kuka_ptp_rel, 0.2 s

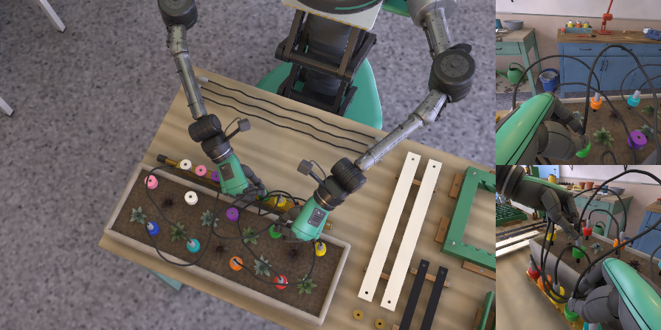R joints 96 24 -96 65 119 -33 9, 651 40 90, -18 54 -82, 90 43 9, 0, tips 16 39 125, 16 55 126, 7 44 68, -10 41 61, -22 40 55. L joints 104 37 -99 67 95 -31 53, 738 125 151, 14 -62 -77, -98 -18 -4, 0, tips 16 -38 125, 16 -54 126, 7 -44 68, -10 -41 61, -21 -40 55. Torso joints 206. Base. Camera 1035 269 1413, -31 -20 -93, -40 92 -7

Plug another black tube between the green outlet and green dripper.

R: PTP_REL {A1 0.70, A2 0.02, A3 0.13, A4 0.15, A5 -0.12, A6 -0.57, A7 0.65}
L: PTP_REL {A1 -1.62, A2 -0.37, A3 0.12, A4 -0.72, A5 -0.29, A6 1.20, A7 -0.53}
